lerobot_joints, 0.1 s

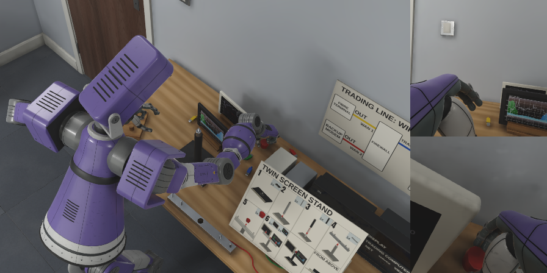R joints 68 17 -27 51 3 -63 48, 670 -291 806, 0 -1 -100, 84 -55 0, 42, tips 15 19 124, 24 75 125, 7 76 125, -10 40 66. L joints 29 62 -51 132 -35 -38 127, 425 116 918, 44 -63 -65, -89 -23 -38, 62, tips 15 -8 124, 23 -85 125, 7 -85 125, -10 -40 66. Torso joints 457. Base. Camera -533 -695 2320, 55 32 -77, 54 -84 3
{"right_j1.pos": 67.8, "right_j2.pos": 17.2, "right_j3.pos": -26.5, "right_j4.pos": 51.0, "right_j5.pos": 3.2, "right_j6.pos": -63.0, "right_j7.pos": 48.1, "right_grip.pos": 43, "right_thumb_x.pos": 15.2, "right_thumb_y.pos": 19.0, "right_thumb_z.pos": 124.3, "right_index_x.pos": 23.7, "right_index_y.pos": 75.5, "right_index_z.pos": 125.4, "right_middle_x.pos": 6.6, "right_middle_y.pos": 75.9, "right_middle_z.pos": 125.2, "right_ring_x.pos": -10.0, "right_ring_y.pos": 40.2, "right_ring_z.pos": 66.1, "left_j1.pos": 28.6, "left_j2.pos": 62.5, "left_j3.pos": -50.7, "left_j4.pos": 131.5, "left_j5.pos": -34.5, "left_j6.pos": -37.7, "left_j7.pos": 127.0, "left_grip.pos": 64, "left_thumb_x.pos": 15.2, "left_thumb_y.pos": -8.1, "left_thumb_z.pos": 124.4, "left_index_x.pos": 23.4, "left_index_y.pos": -84.7, "left_index_z.pos": 125.4, "left_middle_x.pos": 6.7, "left_middle_y.pos": -85.0, "left_middle_z.pos": 125.3, "left_ring_x.pos": -10.0, "left_ring_y.pos": -40.5, "left_ring_z.pos": 65.7, "t1.pos": 457.4, "forward.pos": 0.0, "left.pos": 0.0, "turn_left.pos": 0.0}

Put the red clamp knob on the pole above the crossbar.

{"right_j1.pos": 67.9, "right_j2.pos": 17.1, "right_j3.pos": -26.6, "right_j4.pos": 50.3, "right_j5.pos": 3.1, "right_j6.pos": -62.4, "right_j7.pos": 48.3, "right_grip.pos": 18, "right_thumb_x.pos": 15.1, "right_thumb_y.pos": 26.4, "right_thumb_z.pos": 123.8, "right_index_x.pos": 23.7, "right_index_y.pos": 68.9, "right_index_z.pos": 124.9, "right_middle_x.pos": 6.6, "right_middle_y.pos": 68.8, "right_middle_z.pos": 124.7, "right_ring_x.pos": -10.0, "right_ring_y.pos": 40.3, "right_ring_z.pos": 66.4, "left_j1.pos": 28.6, "left_j2.pos": 62.5, "left_j3.pos": -50.7, "left_j4.pos": 131.5, "left_j5.pos": -34.5, "left_j6.pos": -37.6, "left_j7.pos": 127.0, "left_grip.pos": 64, "left_thumb_x.pos": 15.3, "left_thumb_y.pos": -8.7, "left_thumb_z.pos": 124.4, "left_index_x.pos": 23.4, "left_index_y.pos": -84.8, "left_index_z.pos": 125.4, "left_middle_x.pos": 6.6, "left_middle_y.pos": -85.0, "left_middle_z.pos": 125.3, "left_ring_x.pos": -10.0, "left_ring_y.pos": -40.6, "left_ring_z.pos": 65.0, "t1.pos": 457.5, "forward.pos": 0.0, "left.pos": 0.0, "turn_left.pos": 0.0}
